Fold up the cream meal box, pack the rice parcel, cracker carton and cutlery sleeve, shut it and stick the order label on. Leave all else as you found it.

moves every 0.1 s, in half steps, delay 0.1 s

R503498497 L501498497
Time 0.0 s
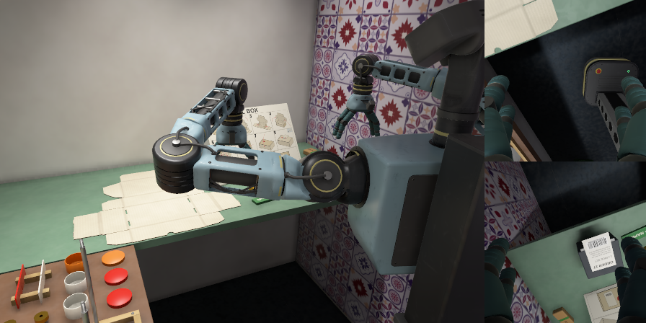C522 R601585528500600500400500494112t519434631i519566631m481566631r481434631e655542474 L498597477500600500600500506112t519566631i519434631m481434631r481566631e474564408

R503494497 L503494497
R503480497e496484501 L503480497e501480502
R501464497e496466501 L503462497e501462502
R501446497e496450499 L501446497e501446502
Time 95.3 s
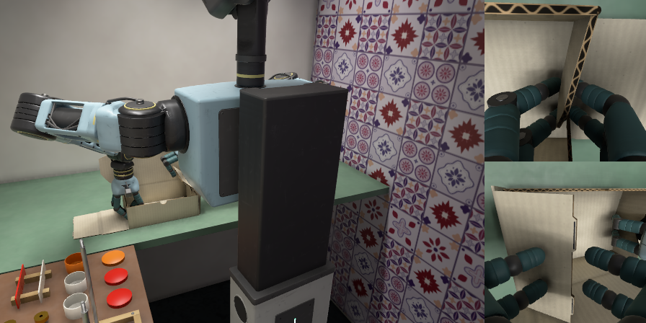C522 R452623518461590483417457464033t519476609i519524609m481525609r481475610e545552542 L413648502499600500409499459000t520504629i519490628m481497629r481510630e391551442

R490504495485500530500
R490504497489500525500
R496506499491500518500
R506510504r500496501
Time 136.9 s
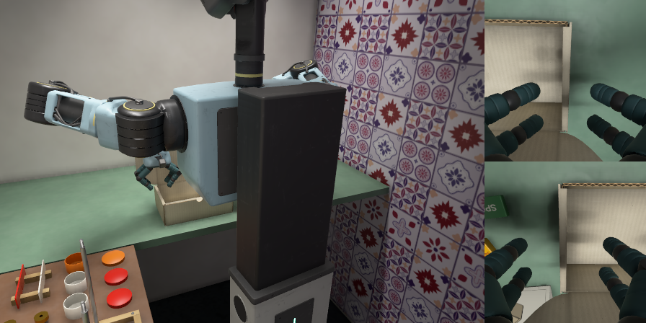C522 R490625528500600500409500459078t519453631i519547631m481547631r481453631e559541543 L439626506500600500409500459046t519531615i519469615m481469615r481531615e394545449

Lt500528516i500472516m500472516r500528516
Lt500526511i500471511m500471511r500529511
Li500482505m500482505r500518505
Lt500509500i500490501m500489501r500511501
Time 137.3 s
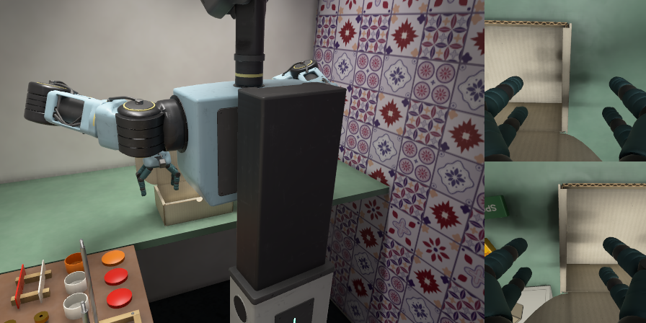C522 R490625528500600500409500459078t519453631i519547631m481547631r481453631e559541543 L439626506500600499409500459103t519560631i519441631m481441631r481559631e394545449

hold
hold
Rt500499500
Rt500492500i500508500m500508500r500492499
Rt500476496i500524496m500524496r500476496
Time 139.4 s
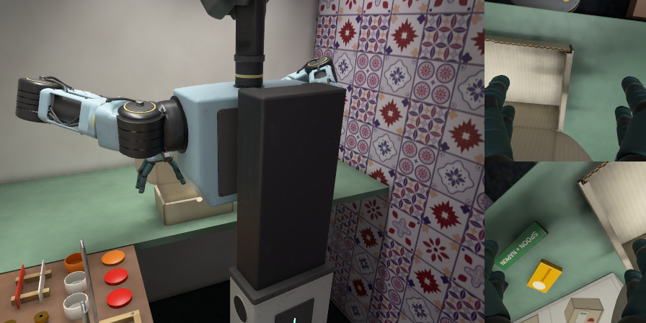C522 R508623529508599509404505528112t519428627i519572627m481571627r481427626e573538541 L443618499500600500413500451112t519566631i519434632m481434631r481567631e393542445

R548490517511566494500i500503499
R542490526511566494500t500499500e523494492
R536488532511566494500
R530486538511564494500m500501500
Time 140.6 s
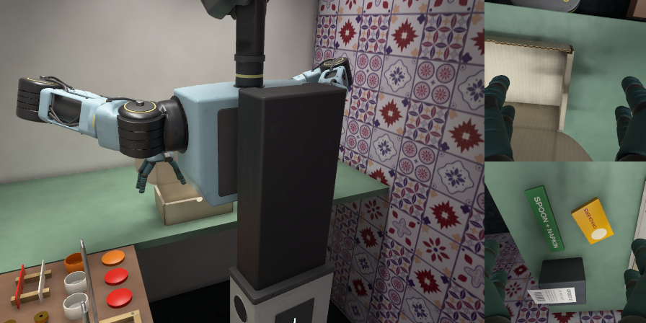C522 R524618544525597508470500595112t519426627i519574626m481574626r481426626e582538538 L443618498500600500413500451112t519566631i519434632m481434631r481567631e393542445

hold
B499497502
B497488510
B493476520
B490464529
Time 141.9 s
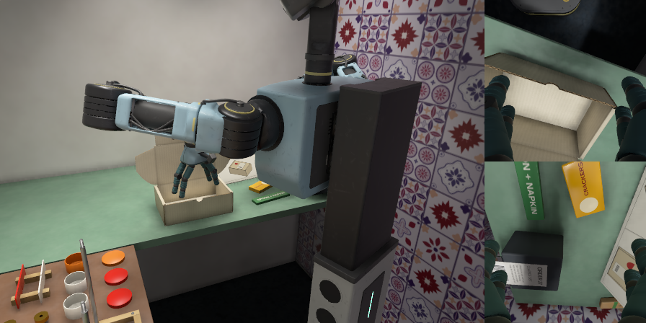C522 R540618559522597514445500584112t519426627i519574626m481574626r481426626e598538571 L475618494500600500429500430112t519566631i519434632m481434631r481567631e442542428

B494477518
B497490508
hold
hold
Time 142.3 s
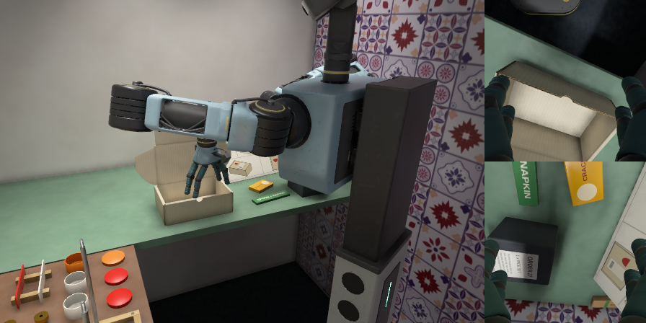C522 R542618562521597515441500581112t519426627i519574626m481574626r481426626e599538575 L480618494500600500432500426112t519566631i519434632m481434631r481567631e448543427

hold
hold
hold
hold
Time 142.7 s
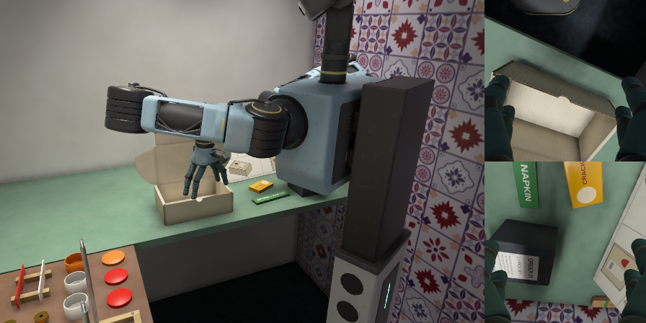C522 R542618562521597515442500581112t519426627i519574626m481574626r481426626e599538575 L479618494500600500432500426112t519566631i519434632m481434631r481567631e448542427

hold
hold
R516476528
R531456559
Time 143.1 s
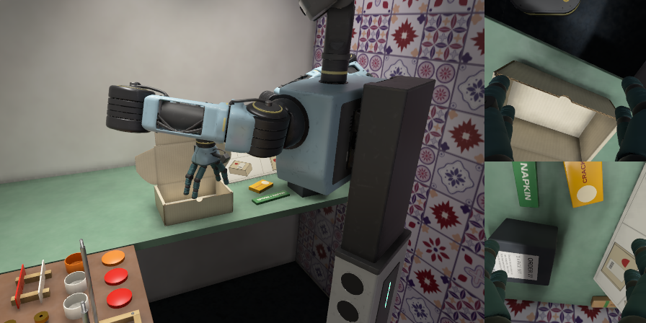C522 R542617562521597515441500581112t519426627i519574626m481574626r481426626e601538575 L479618494500600500432500426112t519566631i519434632m481434631r481567631e448542427

R542442581
R543440585
R542440587
R540440588
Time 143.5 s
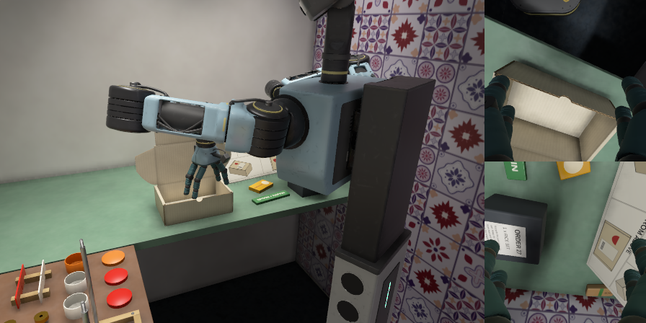C522 R549607576520597514441500581112t519426627i519574626m481574626r481426626e614539572 L480618494500600500432500426112t519566631i519434632m481434631r481567631e448542427

R540442588
R541442590e530498490
R543442589e522492490
R542440587
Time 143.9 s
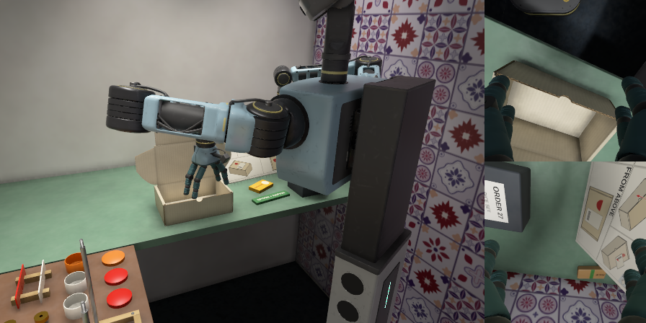C522 R556597593520597514441500581112t519426627i519574626m481574626r481426626e621539570 L480618494500600500432500426112t519566631i519434632m481434631r481567631e448542427

R543438585
R547438583
R551440582
R555444583
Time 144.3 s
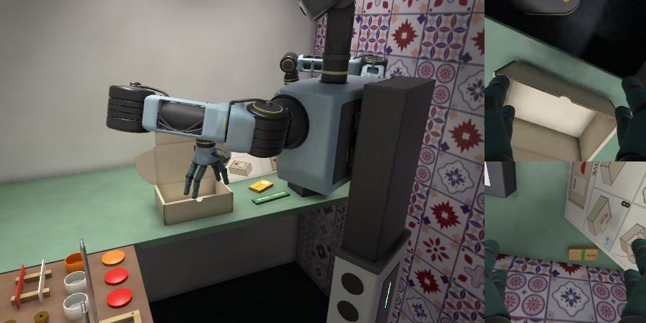C522 R565586608520597514442500581112t519426627i519574626m481574626r481426626e623538569 L480618494500600500432500426112t519566631i519434632m481434631r481567631e448542427

R560452583
R564464584
R567490581e498496501
R567516579e498500501
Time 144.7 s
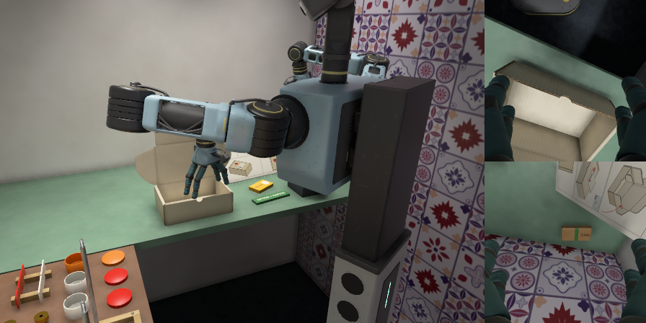C522 R575579624520597514442501581112t519426627i519574626m481574626r481426626e624538569 L480618494500600500432500426112t519566631i519434632m481434631r481567631e448542427

R562546570
R552568560
R542586549
R534596539
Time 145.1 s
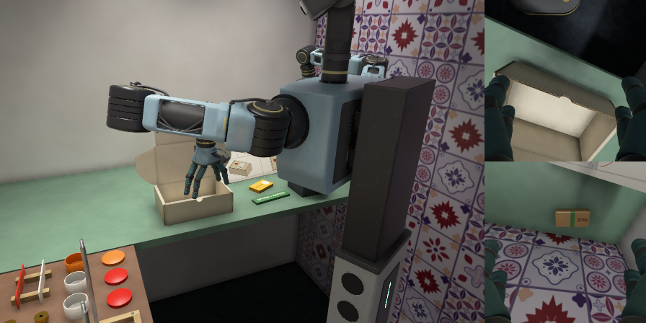C522 R586588637521597514442501581112t519426627i519574626m481574626r481426626e623540570 L480618494500600500432500426112t519566631i519434632m481434631r481567631e448542427

R530602532
R525604530
R522606526
R518606523
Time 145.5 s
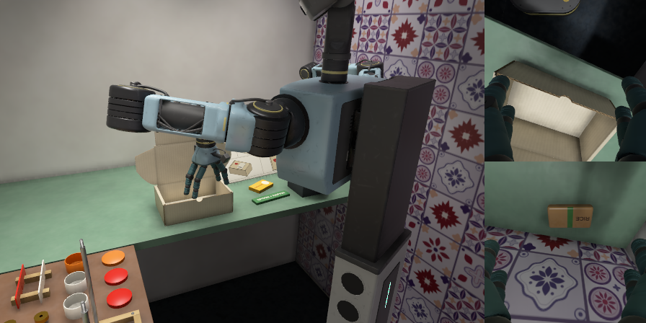C522 R591606643521597514442501581112t519426627i519574626m481574626r481426626e620545571 L480618494500600500432500426112t519566631i519434632m481434631r481567631e448542427

R518608523
R515602520
R513570513
hold
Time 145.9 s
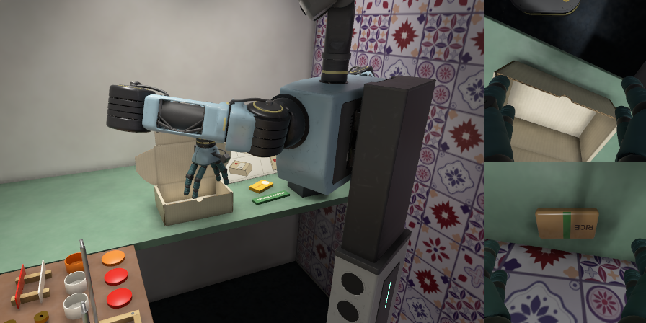C522 R594626648521597514442501581112t519426627i519574626m481574626r481426626e614550574 L480618494500600500432500426112t519566631i519434632m481434631r481567631e448542427

R502508499503500501500
hold
hold
R502522499t500501501i500499501m500499501r500501501
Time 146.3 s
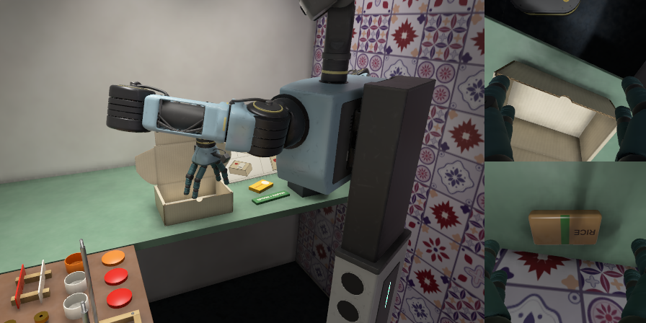C522 R595628648521597515442500581112t519426627i519574626m481574626r481426626e614551574 L480618494500600500432500426112t519566631i519434632m481434631r481567631e448542427

R505546503t500507503i500490504m500489504r500510504
R508558504t500503502i500497502m500497502r500503502
R505554503t500510504i500486505m500486505r500514505
R502546499t500499500i500502499m500501500r500498499
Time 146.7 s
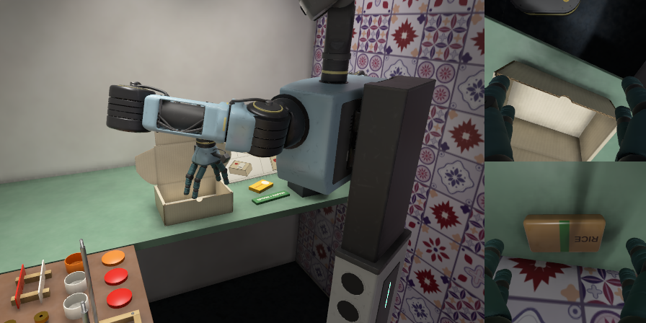C522 R595636649521597515442500581112t519430629i519569629m481569629r481431629e610555574 L480618494500600500432500426112t519566631i519434632m481434631r481567631e448542427

R501542497t500497499m500504499
R501538497i500506498
R501536497
R499524496
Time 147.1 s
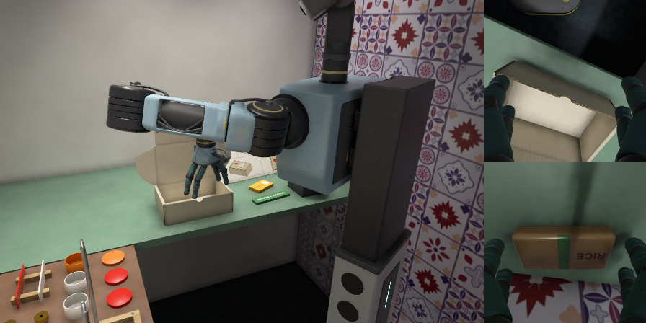C522 R596645649521597515442500581112t519429629i519570628m481571629r481430628e606560574 L480618494500600500432500426112t519566631i519434632m481434631r481567631e448542427

R501510496r500499500
hold
hold
hold
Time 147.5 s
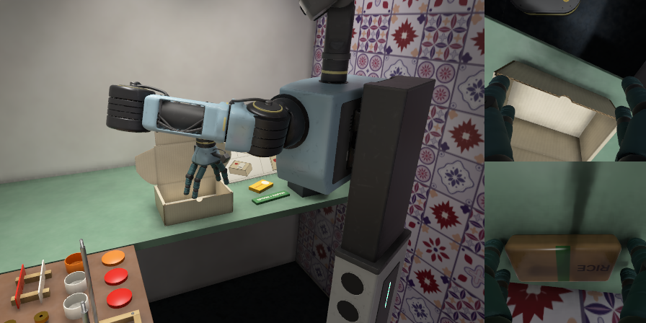C522 R596647649521597515442500581112t519429629i519571628m481571629r481429628e605561574 L480618494500600500432500426112t519566631i519434632m481434631r481567631e448542427

hold
hold
hold
R498496494
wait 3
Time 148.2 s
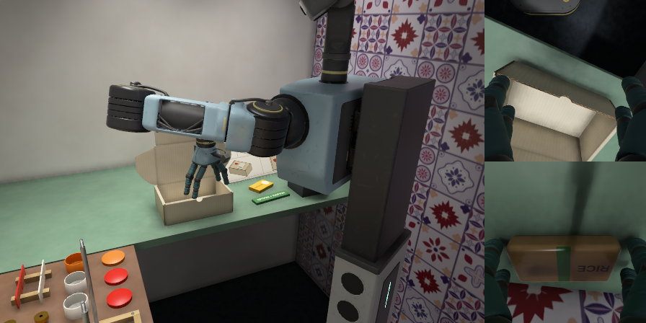C522 R595647649521597515442500581112t519429629i519571628m481571629r481429628e606561574 L480618494500600500432500426112t519566631i519434632m481434631r481567631e448542427

Rt500508503i500494503m500491503r500505503
Rt500514503i500488503m500486503r500512503
Rt500512502i500488502m500487502r500512502
Rt500496499i500498501m500495500r500507501
Rt500501501i500497502m500498501r500502501
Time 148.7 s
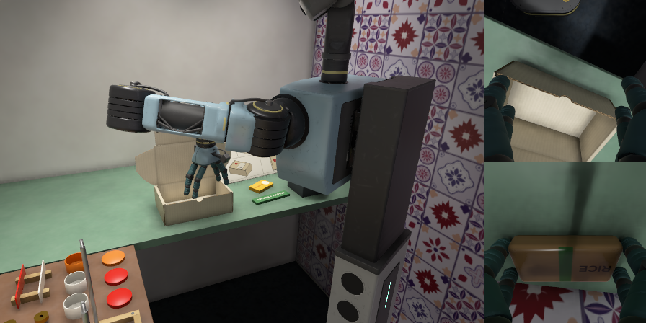C522 R595647649521597515442500581112t519435630i519565630m481562630r481437630e606561574 L480618494500600500432500426112t519566631i519434632m481434631r481567631e448542427

Rt500508502i500490503m500492503r500508503
Rt500515503i500483504m500485504r500515504
Rt500515503i500479504m500480504r500520504
Ri500479504
hold
R501496497
R501490497
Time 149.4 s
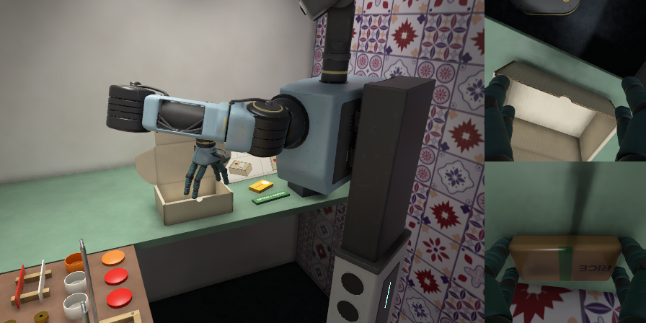C522 R595646649521597515442500581108t519439631i519563631m481561631r481439631e606561574 L480618494500600500432500426112t519566631i519434632m481434631r481567631e448542427

R501480496
R501458496
R500436494
R494408489500496500500
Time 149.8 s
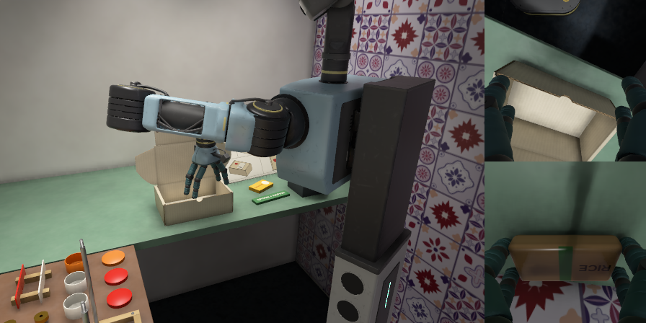C522 R595640649521597515442500581108t519439631i519563631m481561631r481439631e609557574 L480618494500600500432500426112t519566631i519434632m481434631r481567631e448542427

R489388480500492500500 L494500496500502500500
R483378476500488500500 L456500489500510500500
R482376472500486500500 L413502481500518500500
R478376472499486498500 L382504477500522500500
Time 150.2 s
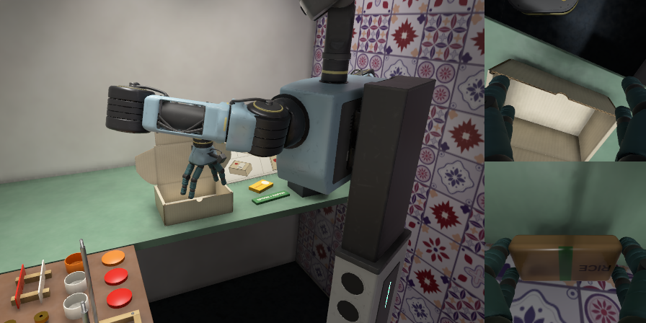C522 R593620646519597517437499577108t519439631i519563631m481561631r481439631e620549572 L473618493500600500428500430112t519566631i519434632m481434631r481567631e448543423

R475376470499486498500 L373506475501524502500
R472380467499486498500e518474490 L373504475501526502500
R468384462498484501500e514474491 L373504475501526502500
R460388457498482501500 L373504475501526502500
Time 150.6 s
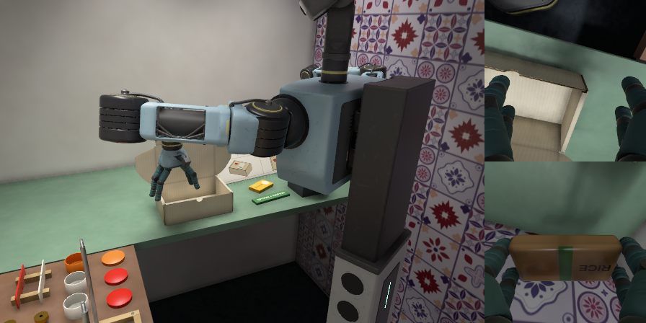C522 R588598641518596519430499571108t519439631i519563631m481561631r481439631e625545569 L450619489501600500418501442112t519566631i519434632m481434631r481567631e448545415

R451394449497480499500 L373504475501526502500e501506489
R441406438499480498500 L373504475501526502500e500504500
R431422428499478498500 L380504477501524502500e498504513
R424444418497478499500 L418502483501516504500
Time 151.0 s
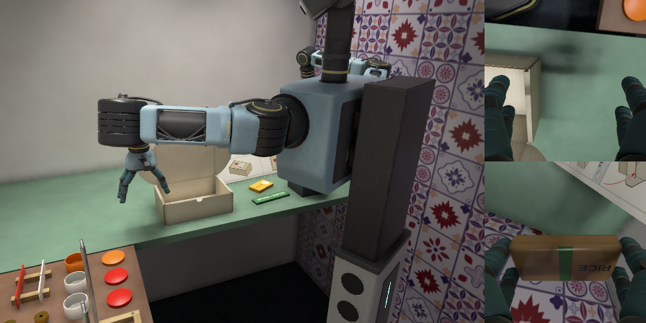C522 R576580629516596522420499560108t519439631i519563631m481561631r481439631e626541568 L425620485502600500409501458112t519566631i519434632m481434631r481567631e448546414

R418464414498476501500 L461500490501508504500
R418484407498476501500
R420498402498476501500
R426512399498478501500
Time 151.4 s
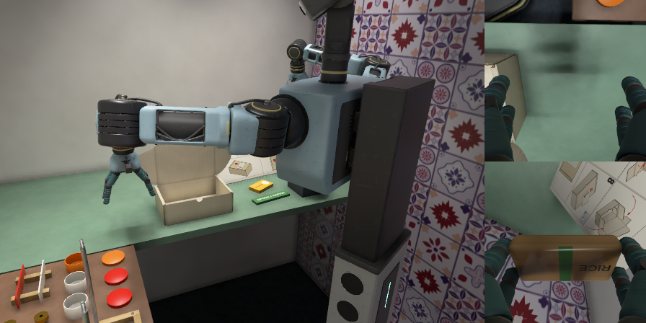C522 R563577615513596524413499549108t519439631i519563631m481561631r481439631e624540569 L422620484500600500409500460112t519566631i519434632m481434631r481567631e448546414

R427520396498478501500e477484506
R432524394498478501500e473484507
R436526391498478501500
R441528389496478501500
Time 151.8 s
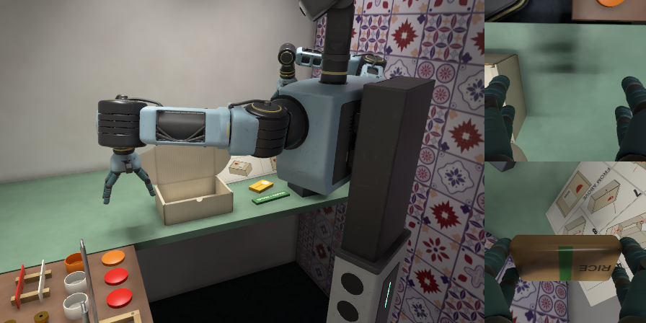C522 R550581597510596526407499537108t519439631i519563631m481561631r481439631e620538570 L422620484500600500409500459112t519566631i519434632m481434631r481567631e448546414

R443528388496478501500
R447526387496478499500
R446526385498478501500e444480510
R446526385498478501500e436476509
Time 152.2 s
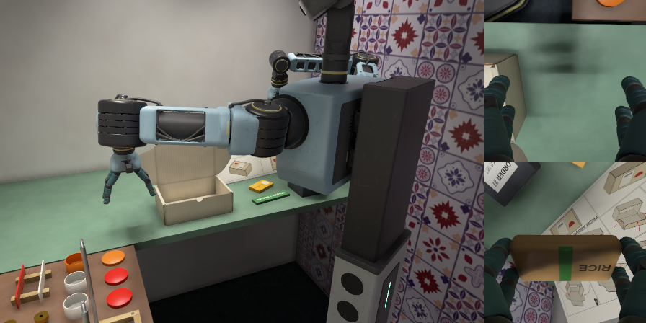C522 R540586577506596526403500524108t519439631i519563631m481561631r481439631e612535572 L422620484500600500409500459112t519566631i519434632m481434631r481567631e448546414

R444524386498476501500e424476507
R443526388496476499500e413480504
R438526392496476501500e404480499
R431530397496476501500
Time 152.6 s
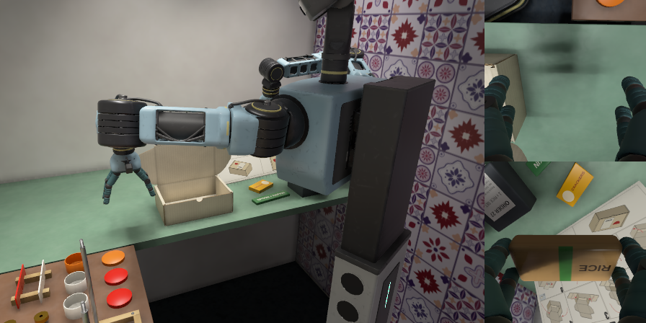C522 R529591557503596527401500510108t519439631i519563631m481561631r481439631e597531573 L422621484500600500409500459112t519566631i519434632m481434631r481567631e448546414

R427532402498478501500
R421536409498478501500
R416538414498478501500
R412542420498476501500e387512464
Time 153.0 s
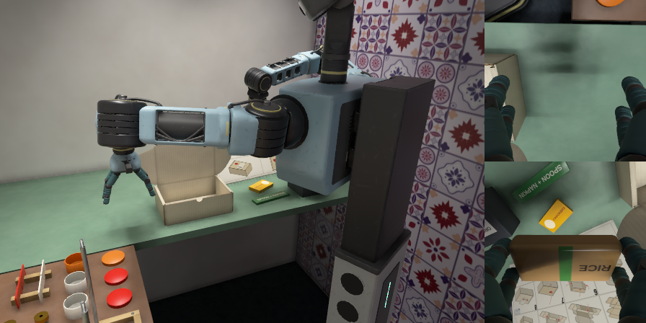C522 R515597541500596527400501497108t519439631i519563631m481561631r481439631e576530570 L422621484500600500409500459112t519566631i519434632m481434631r481567631e448546414

R409544425499476503500e392516456
R405546433499476503500e399524452
R403548438497478503500e406532447
R401550445497478503500e414540447
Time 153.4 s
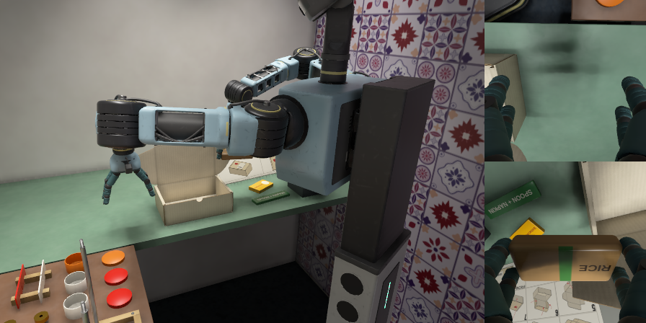C522 R497606529497596526401501483108t519439631i519563631m481561631r481439631e557534561 L422621484500600500409500459112t519566631i519434632m481434631r481567631e448547414

R400554449499476503500e418542439
R400554454499476503500e426546436
R399554456499476503500e429548429
R397554459499476504500e436552424
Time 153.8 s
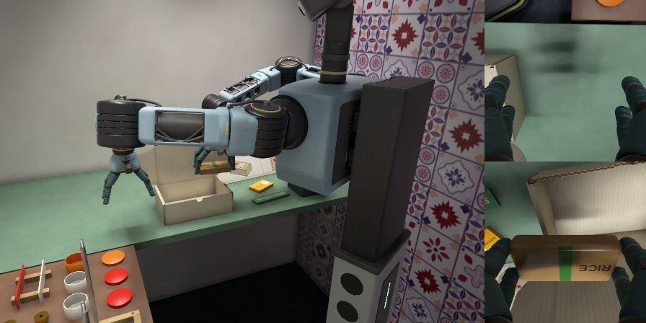C522 R478616521494597525405502469108t519439631i519563631m481561631r481439631e543542550 L422621484500600500409500459112t519566631i519434632m481434631r481567631e448546414

R402552461499478504500e443552420
R434534474499484504500
R470516487
hold
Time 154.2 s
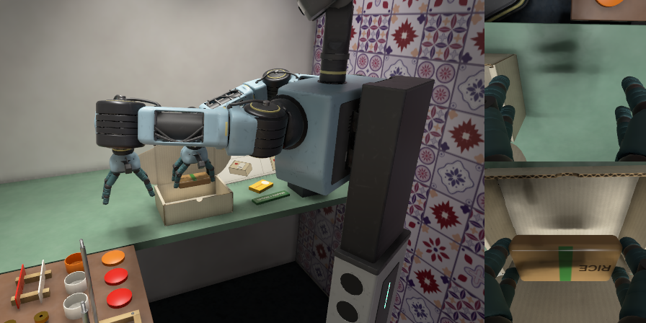C522 R465623516491597524408501460108t519439631i519563631m481561631r481439631e535549539 L421621484500600501409500459112t519566631i519434632m481434631r481567631e448546414

hold
R504498499
hold
hold
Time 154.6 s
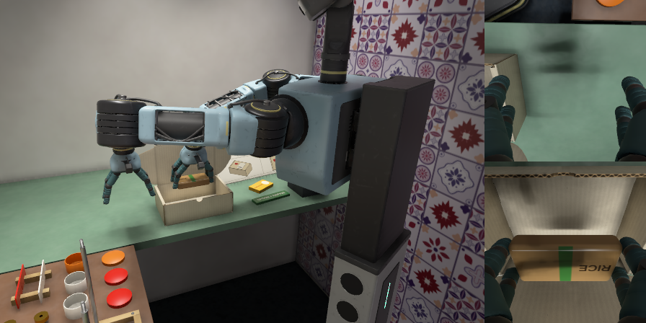C522 R465623516489597524409500460108t519439631i519563631m481561631r481439631e535549539 L422621484500600500409500459112t519566631i519434632m481434631r481567631e448546414

hold
R504500501
Rt500514503i500480504m500480503r500517503
hold
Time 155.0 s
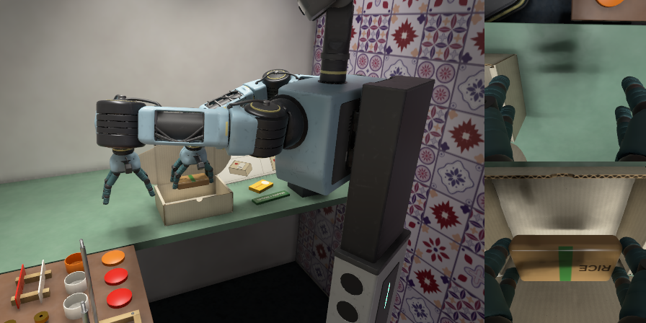C522 R465623516489597524409500459108t519439631i519563631m481561631r481439631e535549539 L422621484500600500409500459112t519566631i519434632m481434631r481567631e448546414

hold
R502526499
R502556499
R503576501
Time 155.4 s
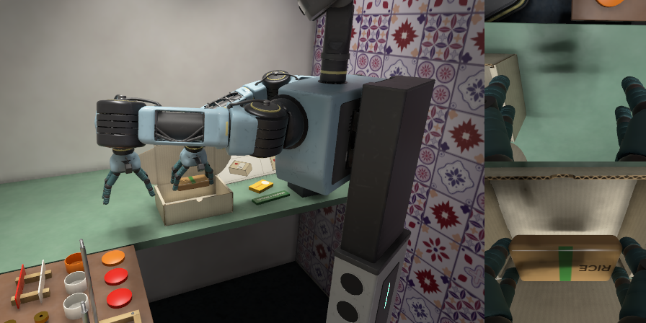C522 R465628516490597524409500460108t519439631i519563631m481561631r481439631e535552538 L422621484500600500409500459112t519566631i519434632m481434631r481567631e448546414

R504580501
R504572499
R504562499
R502544499
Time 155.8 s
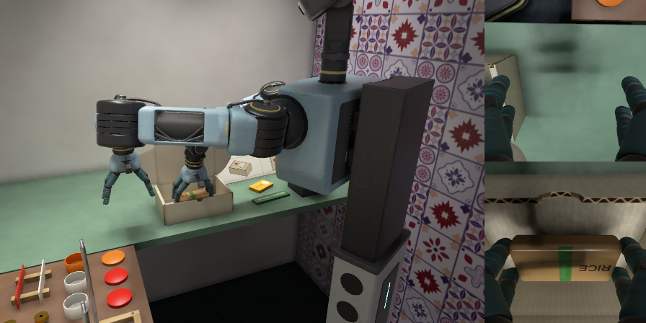C522 R464641516490597524408500460108t519439631i519563631m481561631r481439631e534560535 L422621484500600500409500459112t519566631i519434632m481434631r481567631e448546414

R504530499e498514488
R504516501
hold
R503500501500498500500
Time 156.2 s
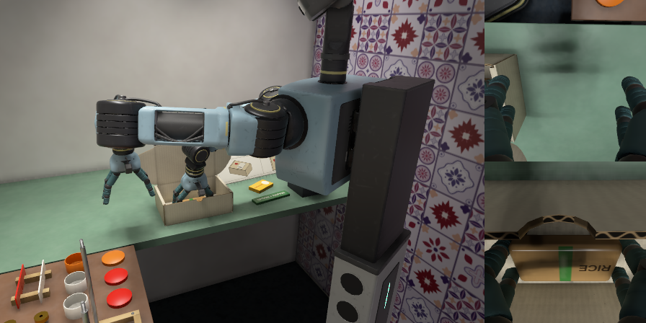C522 R465646516489597524409500459108t519439631i519563631m481561631r481439631e534562534 L422621484500600500409500459112t519566631i519434632m481434631r481567631e448546414

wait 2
Rt500511502i500486503m500485503r500513503
Rt500504501i500495501m500495501r500504501
Rt500499500i500501500m500501500r500499500
Rt500497500i500503500m500503500r500497500
Rt500495500i500504500m500504500r500495500
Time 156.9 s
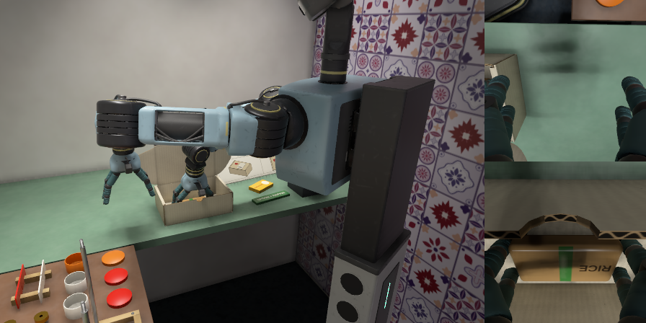C522 R464646516489597524409500459112t519436631i519566630m481563631r481437631e534562534 L422621484500600500409500459112t519566631i519434632m481434631r481567631e448546414

Rt500491497i500508497m500509497r500491497
Ri500506497m500507497r500493497
Rt500496498i500503498r500496498
hold
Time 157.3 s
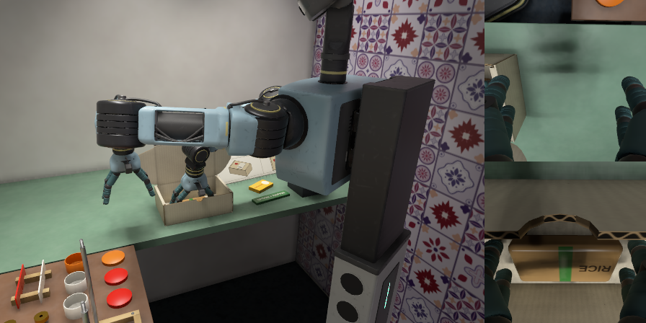C522 R464646516489597524409500459112t519428628i519572628m481571628r481429629e534562534 L422621484500600500409500459112t519566631i519434632m481434631r481567631e448546414

R504494499t500501501i500499501
R504490499t500501500
R503476501
R503462501
R503442501
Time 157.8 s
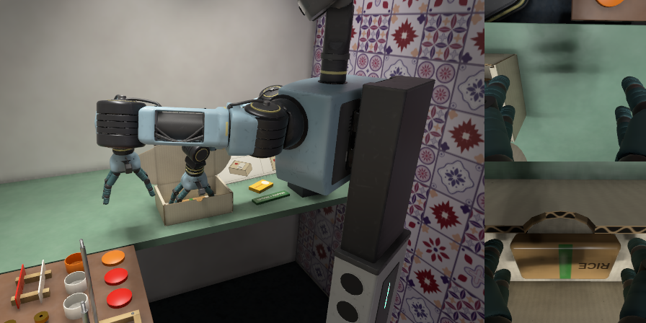C522 R464643516489597524409500459112t519429628i519571629m481571628r481429629e534560535 L422621484500600500409500459112t519566631i519434632m481434631r481567631e448546414

R504426499
R504416499
R510416503498504501500e506452517 Le499502504
R542432519496518499500
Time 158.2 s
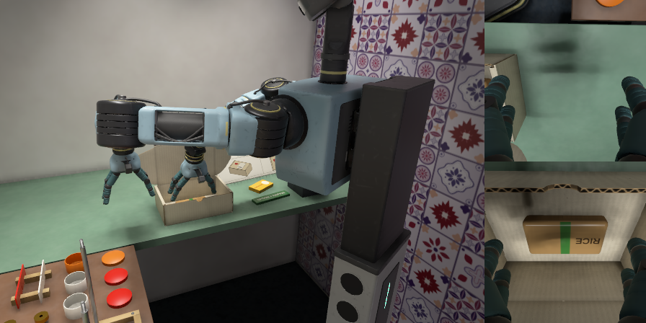C522 R465630516489597524409500459112t519429628i519571629m481571628r481429629e535552539 L422621484500600500409500459112t519566631i519434632m481434631r481567631e448546414

R582450538492532501500
R613470546490540501500
R625484546489542499500e574472587
R629498543489542499500
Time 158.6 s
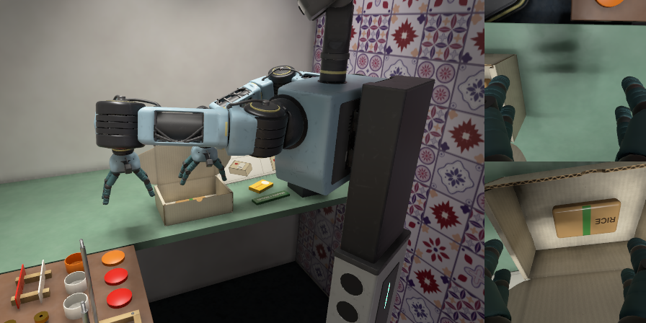C522 R479622522491597521403496476112t519429628i519571629m481571628r481429629e546545554 L422621484500600500409500459112t519566631i519434632m481434631r481567631e448547414

R629506539490542497500
R628512541490542497500
R626516548489542498500
R620518561487546500500e610500556
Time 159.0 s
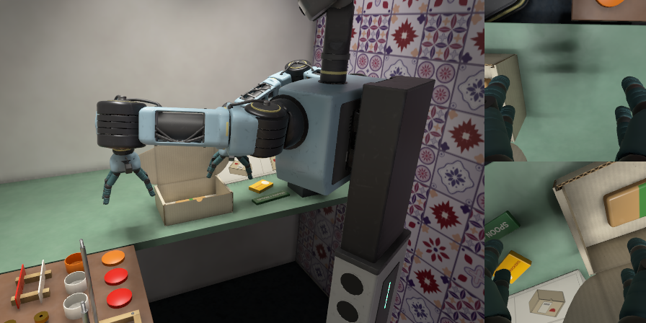C522 R501622530496599517400495502112t519429628i519571629m481571628r481429629e563543567 L422621484500600501409500459112t519566631i519434632m481434631r481567631e448547414

R610520575487552500500e620504550
R589522588485560499500e616510537
R569524599485566499500 Le499500504
R550522605483568499500
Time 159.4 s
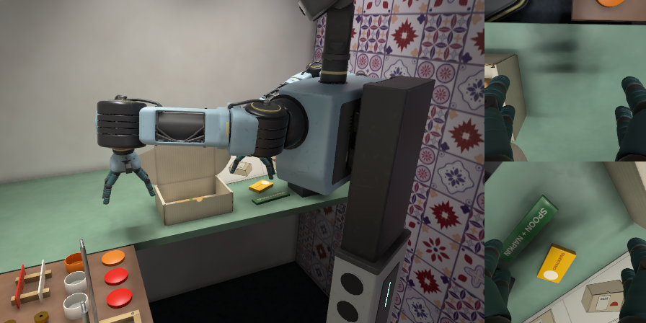C522 R520626543499600509406496535112t519429628i519571629m481571628r481429629e585545575 L422621484500600500409500459112t519566631i519434632m481434631r481567631e448547414

R539518603485566501500
R526514571489544499500
R513506533496522499500
R504500507
